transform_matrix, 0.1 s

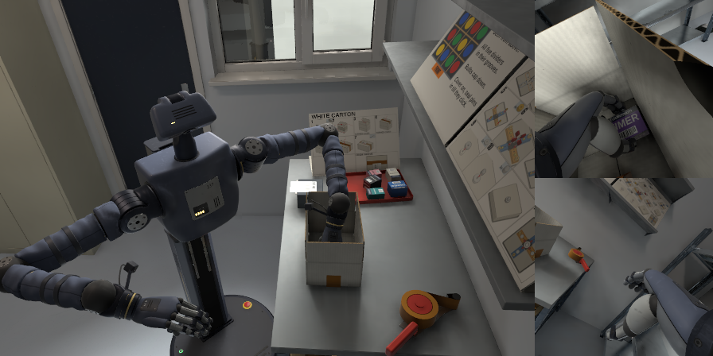R 479 -262 286, 35 35 -87, 62 61 50, 88, tips 15 -5 124, 21 99 125, 4 99 125, -13 99 122, -28 99 105. L 373 267 46, -26 -14 -95, -72 69 10, 45, tips 15 -16 124, 23 -76 125, 6 -76 125, -10 -42 56, -22 -42 51. Base. Camera 1068 -416 1095, -67 47 -57, 62 78 -8
right matrix: -0.702 0.619 0.351 0.479 0.712 0.607 0.353 -0.262 0.005 0.498 -0.867 0.286; gripper: 0.088; thumb: 0.015 -0.005 0.124; index: 0.021 0.099 0.125; middle: 0.004 0.099 0.125; ring: -0.013 0.099 0.122; little: -0.028 0.099 0.105
left matrix: -0.645 -0.717 -0.264 0.373 -0.710 0.690 -0.139 0.267 0.281 0.098 -0.955 0.046; gripper: 0.045; thumb: 0.015 -0.016 0.124; index: 0.023 -0.076 0.125; middle: 0.006 -0.076 0.125; ring: -0.010 -0.042 0.056; little: -0.022 -0.042 0.051
base: 0.000 0.000 0.000

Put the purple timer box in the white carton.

right matrix: -0.702 0.619 0.352 0.479 0.712 0.607 0.353 -0.262 0.005 0.498 -0.867 0.286; gripper: 0.089; thumb: 0.016 -0.004 0.124; ring: -0.012 0.098 0.122
left matrix: -0.646 -0.718 -0.260 0.374 -0.711 0.689 -0.137 0.267 0.278 0.097 -0.956 0.039; gripper: 0.030; thumb: 0.016 -0.037 0.120; index: 0.023 -0.065 0.123; middle: 0.006 -0.065 0.122; ring: -0.010 -0.042 0.057; little: -0.021 -0.041 0.052
base: 0.000 0.000 -0.001
